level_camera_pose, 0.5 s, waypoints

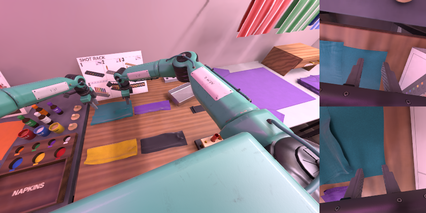R -230 569 525, -6 100 -3, -23 1 97, 36. L -441 566 477, 7 100 2, -24 0 97, 35. Base. Camera 1419, 0 77 64, 100 0 0
R443642381494600497477501597036 L390641369507600502476500597035 B500500500

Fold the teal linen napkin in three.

R443646381494600497477501597036 L390646369
